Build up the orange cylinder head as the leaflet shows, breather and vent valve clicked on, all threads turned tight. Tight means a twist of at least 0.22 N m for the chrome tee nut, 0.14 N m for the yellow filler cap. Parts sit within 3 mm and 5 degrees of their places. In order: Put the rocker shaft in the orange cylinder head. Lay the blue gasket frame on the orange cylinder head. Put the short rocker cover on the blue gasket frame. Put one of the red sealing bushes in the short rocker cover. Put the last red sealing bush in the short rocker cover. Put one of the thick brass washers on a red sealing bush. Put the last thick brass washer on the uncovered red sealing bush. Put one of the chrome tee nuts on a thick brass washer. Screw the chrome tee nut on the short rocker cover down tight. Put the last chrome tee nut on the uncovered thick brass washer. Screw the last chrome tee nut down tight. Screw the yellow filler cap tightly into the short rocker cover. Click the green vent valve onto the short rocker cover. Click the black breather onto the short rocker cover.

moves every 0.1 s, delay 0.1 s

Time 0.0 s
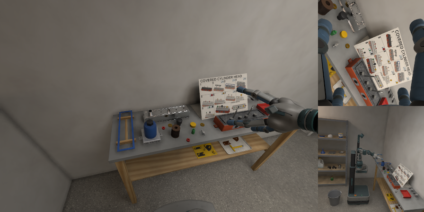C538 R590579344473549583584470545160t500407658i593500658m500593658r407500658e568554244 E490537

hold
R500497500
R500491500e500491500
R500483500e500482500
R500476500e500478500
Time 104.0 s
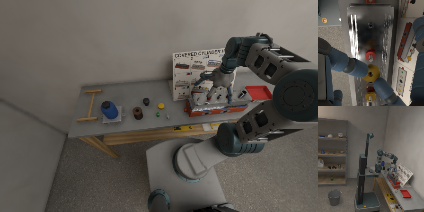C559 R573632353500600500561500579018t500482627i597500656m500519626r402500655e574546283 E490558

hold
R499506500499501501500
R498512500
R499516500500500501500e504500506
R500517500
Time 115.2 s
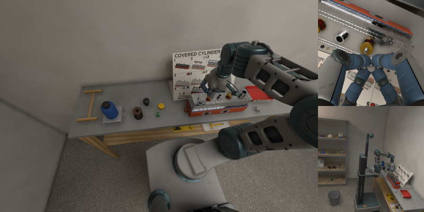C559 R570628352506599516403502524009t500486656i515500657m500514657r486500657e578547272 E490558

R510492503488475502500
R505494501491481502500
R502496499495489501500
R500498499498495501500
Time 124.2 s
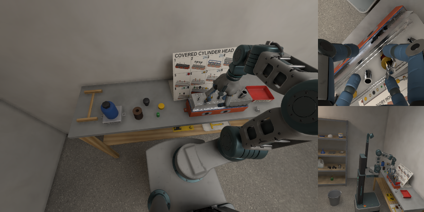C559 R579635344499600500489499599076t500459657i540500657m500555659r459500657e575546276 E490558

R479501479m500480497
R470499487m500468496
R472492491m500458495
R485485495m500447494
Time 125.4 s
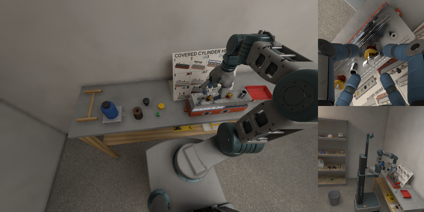C559 R573630352500600500489500599059t500459657i540500657m500538656r459500657e574546283 E490558

R500500500500489500500t500504500i496500500m500497501r505500500
R500500501500471500500
R499500501500457500500i496500500m500496500r505500500
R499500500500453500500t500504500i496500500m500495500r505500500
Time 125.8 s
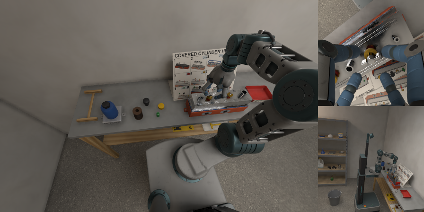C559 R573630353500600500462500592055t500463657i537500657m500537657r463500657e574546283 E490558

R499501500500463500500i496500500m500495500r505500500
R500503500500482500500t500504500i496500500m500495500r505500500
R500507500t500504500i496500500m500495500r505500500
R500512500i496500500m500495500r505500500
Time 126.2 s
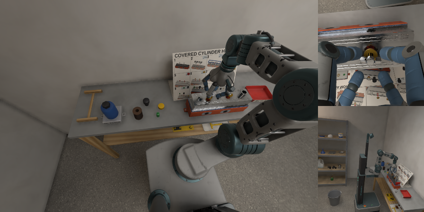C559 R573631353500600499427500568045t500467657i533500657m500531657r469500657e575546284 E490558

R500513500t500504500i496500500m500495500r505500500
R500510500t500504500i496500500m500495500r505500500
R500506500i496500500m500495500r505500500
Rt500504500i496500500m500495500r505500500
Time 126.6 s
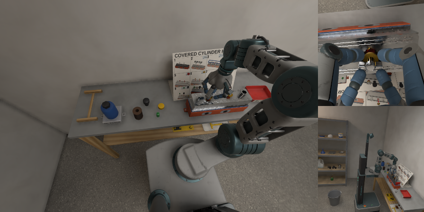C559 R573636353500600499427500568034t500472657i528500657m500525657r474500657e575546285 E490558

Rt500504500i496500500m500495500r505500500
Ri496500500m500495500r505500500
Rt500504500i496500500m500495500r505500500
Rt500504500i496500500m500495500r505500500
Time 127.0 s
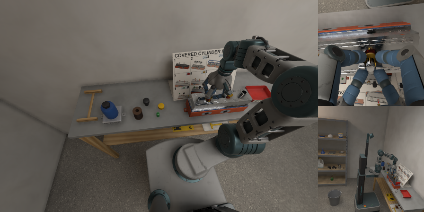C559 R573636353500600499427500568024t500476657i524500657m500520657r480500657e575546285 E490558

Rt500504500i496500500m500495500r505500500
Rt500504500i496500500m500495500r505500500
Rt500504500i496500500m500495500r501500500
Rt500504501i496500501m500500499
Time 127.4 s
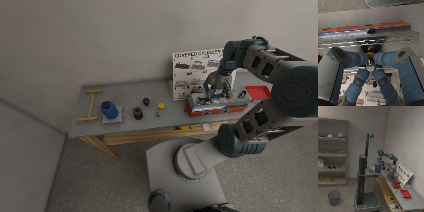C559 R573636353500600499427500568014t500482657i519500657m500515658r484500658e575546285 E490558

Rt500499500i499500500m500498499r503500499
Rt500508495i487500493m500484491r517500491
Rt500517490i475500484m500471482r529500482
R500500500500505500500t500523486i467500476m500464474r536500474
R500500499500516500500t500521487i468500477
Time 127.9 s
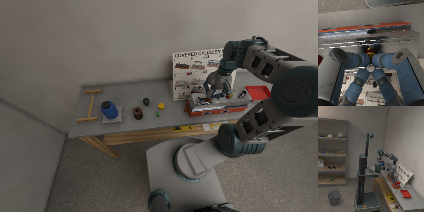C559 R573636353500600499428500569010t500484656i516500656m500513657r486500657e574546285 E490558

R500499499500523500500i469500478
R500499499500526500500
R500499499500526500500e503500500
R499499499500526500500
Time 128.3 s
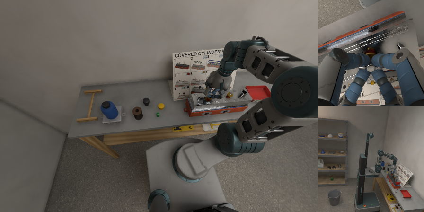C559 R573636353500600500454500589009t500484656i515500656m500513657r487500657e574546285 E490558

R499499499500526500500
R499499500500526500500
R499499500500525500500
R499499500500525500500
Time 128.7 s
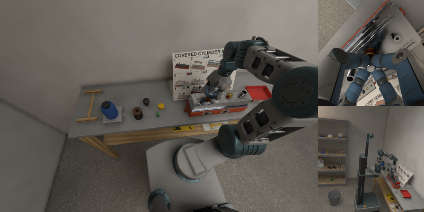C559 R573636353500600500491500600009t500484656i515500656m500513657r487500657e575546285 E490558

R499499500500526500500
R499499500500526501500
R499499500500525501500
R498499500500525500500
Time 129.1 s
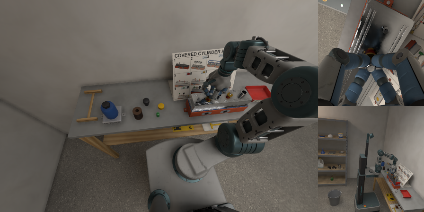C559 R573637353500600500529500596009t500484656i515500656m500513657r487500657e574546285 E490558

R498499500500526500500
R498499500500526500500
R498499500500525500500
R498499500500525500500
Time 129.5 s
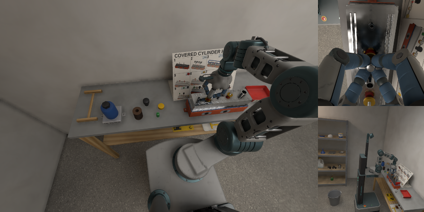C559 R573637353500600500563500578009t500484656i515500656m500513657r487500657e573546285 E490558

R498499500500526501500
R498499500500526501500i470501478m499465474r535501474
R498499500500525500500i470501478m499465474r535501474
R498499501501525500500i470501478m499465474r535501474e502500499
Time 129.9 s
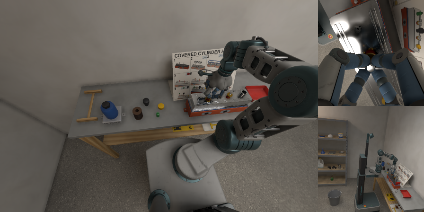C559 R573637353500600500587500549009t500484656i515500656m500513657r487500657e573546285 E490558

R498499501501526500500i470501478m499465474r535501474
R498499501501526500500i470501478m498465474r535501474
R498499501500526500500i470501479m498465474r535501474
R498499501500525501500i470501478m498465474r535501474
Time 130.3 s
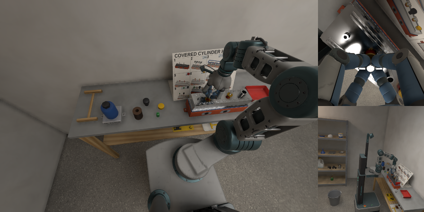C559 R573637352501600500599499512009t500485656i515500656m500513657r487500657e573546285 E490558

R498499501500525501500t500519488i470501478m498465474r535501474
R498499502501526500500i470501478m498465474r535501474
R498499502501526500500i470501478m498465474r535501474
R498499502501526500500i470501479m498465474r535501474
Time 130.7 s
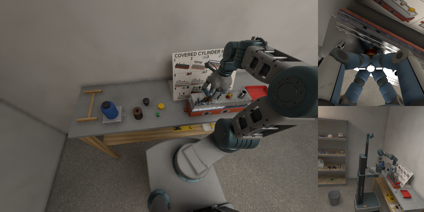C559 R573637352500600500597500475009t500485655i515500656m500513657r487500657e572546285 E490558

R498499502500526500500i469501478m498465474r535501474
R499499502500526500500t499519489i469501478m498465474r535501474
R499499502501523500500i469502478m498465474r535501474
R499499502501516500500i469502478m498465473r535502474
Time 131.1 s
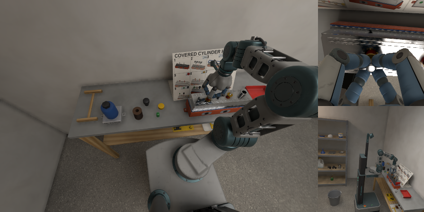C559 R573637352500600499581499441009t500485655i515500656m500513657r487500657e571547285 E490558

R500500500500494500500t499518489i469502478m498465473r535502474
Ri469502478m498464473r535502474
Rt499518489i470502478m498465473r535502474
Rt499519489i470502479m498465474r535502474
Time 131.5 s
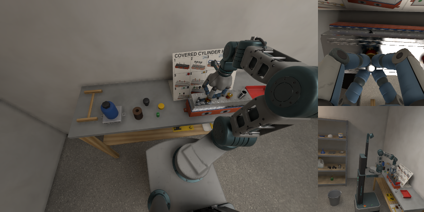C559 R573637352500600499582499443009t500485655i515500656m500513657r487500657e571547285 E490558

Rt499519489i470502479m498465474r535502474
R499500501500503500500t499519489i470502479m498465474r535502474
R499500501500510500500t499519489i470502479m498465473r535502474
R499500500500513500500i470502479m498465473r535502474
R500500500500509500500i469502479m498465474r535502474
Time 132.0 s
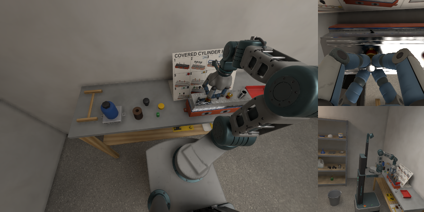C559 R573637352500600499577499436009t500485655i515500656m500513657r487500657e571547285 E490558

Rt499518490i469502479m498464474r535502474
R500500500t499517490i469502478m498464473r535502474
Rt499517490i469502478m498464473r535502474
Rt500511494i480502488m498477485r522502486
Rt500502499i497500498m500496498r504500498
Rt500498500i502500500m500502500r498500500
Rt500496500i504500500m500503500r496500500
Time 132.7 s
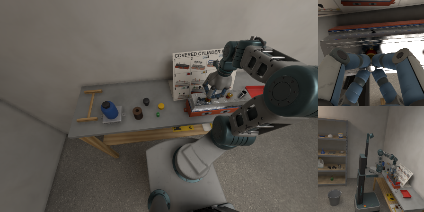C559 R573637352500600499574499433010t500485655i516500656m500514657r486500657e570547285 E490558

Rt500492500i508500500m500511499r489500499
Rt500490501i509500500m500512499r488500499
Rt500494502i509500501m500509500r490500500
Ri503500501m500503501r496500501
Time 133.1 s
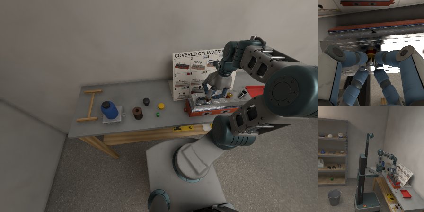C559 R573637352500600499573499432027t500477656i524500656m500523657r477500657e570547285 E490558

Rr500500501
hold
R500497500t500499500
R500490500
R501484500504498498500
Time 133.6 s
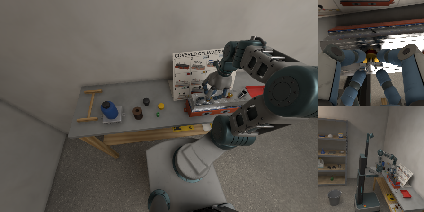C559 R573636352500600499573499432033t500474657i527500657m500526658r473500658e570547285 E490558

R502482499511493494500
R505483497517488490500
R511485495518485486500
R520490495517482483500e530513462
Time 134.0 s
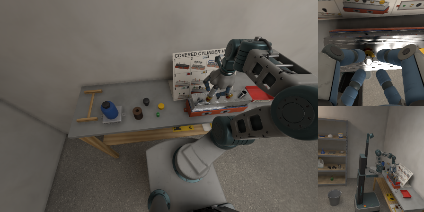C559 R574629352507599514579503439034t500473657i527500657m500526658r474500658e572549273 E490558

R529497495512479481500e531506473
R537503493507477479500e521500481
R542507494501477478500e507493485
R546509494497477478500e495490490
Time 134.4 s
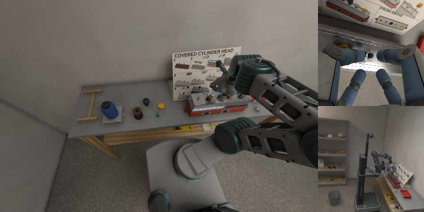C559 R586627351525590537593489465034t500473657i527500657m500526658r474500658e582552260 E490558

R548508493493476478500
R548506493490476479500e487489499
R548503494488476481500e489490505
R548502495486476482500
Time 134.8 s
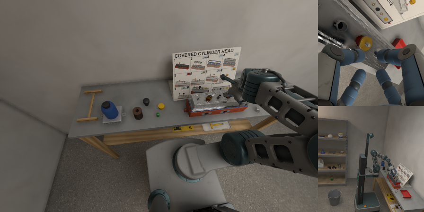C559 R607630348539583541590457501034t500473657i527500657m500526658r474500658e579549257 E490558

R549504495484476483500
R549506498482476486500
R549509497480476490500
R547509495480477496500
